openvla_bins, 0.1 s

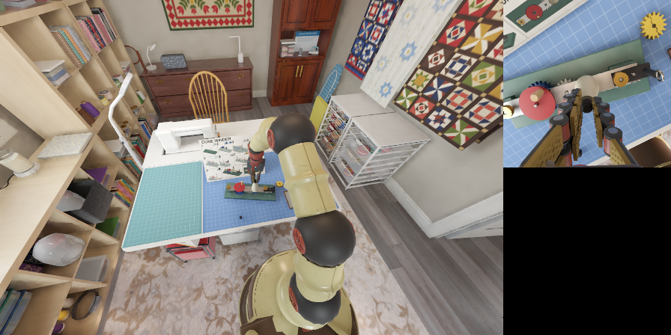R 24 74 1024, 0 65 76, 95 24 -20, 14. Camera 988, 0 -64 -77

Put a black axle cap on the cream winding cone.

128 128 128 128 128 128 54
